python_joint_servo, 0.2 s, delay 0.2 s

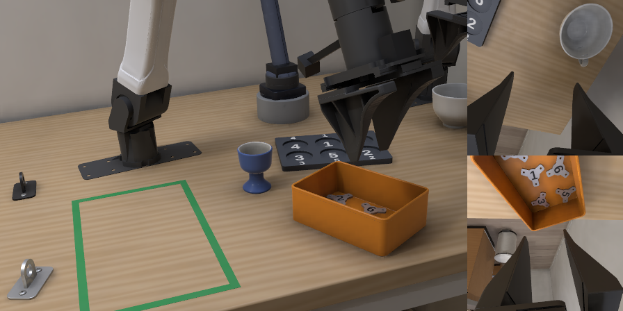R joints 28 20 83 55 96 16, 428 -108 912, 38 8 -92, -19 98 1, 45. L joints 28 7 91 87 90 28, 266 169 954, -7 3 -100, -1 100 4, 75. Camera 945 -476 1178, -86 33 -40, 39 92 -7
right.servo_j([0.496, 0.351, 1.453, 0.957, 1.682, 0.288])
right.gripper.move(0.045)
left.servo_j([0.481, 0.113, 1.590, 1.514, 1.571, 0.494])
left.gripper.move(0.075)

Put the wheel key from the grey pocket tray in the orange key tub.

right.servo_j([0.496, 0.343, 1.409, 1.023, 1.682, 0.288])
